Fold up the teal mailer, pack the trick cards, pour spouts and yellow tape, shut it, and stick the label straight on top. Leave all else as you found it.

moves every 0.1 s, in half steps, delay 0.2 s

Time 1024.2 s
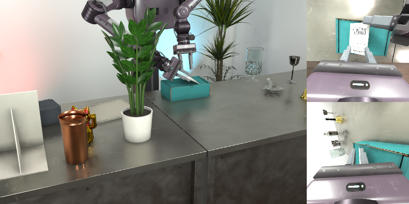C521 R547624654586550512452586483018e430543668 L544619676510595471406500467042e589505721

hold
hold
hold
hold
hold
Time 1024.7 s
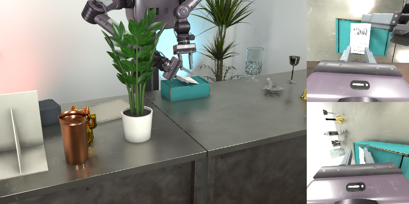C521 R547623653586550512452586483036e430543668 L544619676510595471406500467042e589505721

L496528501
L494556499
L496554501
L500538502
L501524504
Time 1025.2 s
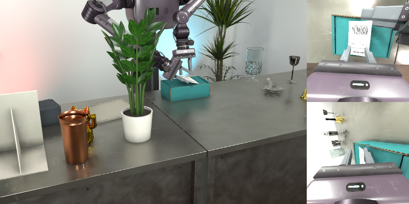C521 R547624653586550512452586483036e430543668 L543628675510595472406500467042e587511717

L501516504e503522495
L501510504e506522497
R498500498 L501512504e512524500
R476500482
R448498463
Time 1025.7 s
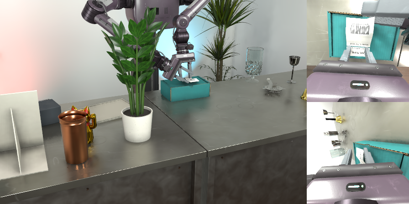C521 R547623654586550512452586483036e430543668 L543631675510595471406500467042e588515717

R429482451
R422464446 L501508504
R427446447 L501490504
R436436453 L504472497504498501500
R453430468e470462514 L514472467513498506500
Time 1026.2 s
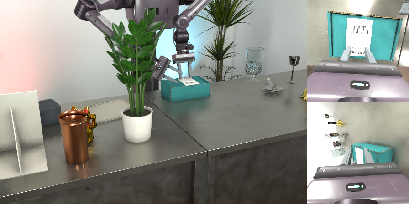C521 R529617640586550512452586483036e418537672 L543630675510595471405500467042e589515717

R470434483e480464510 L522490445520500508500
R486460492 L519510460513500506500
L508522486
L502526502
L501522504500500500500e499526494
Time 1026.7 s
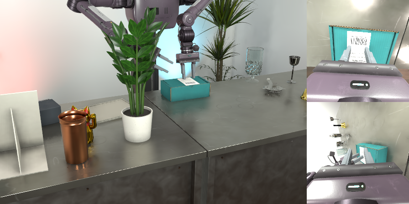C521 R521604634586550512452586483036e411531675 L547630666506598482406500467042e589516717

L499512504e501524496
L499508504
L499488504498500500500e507504503
L502468498e509494506
L514470469509500502500e493496497
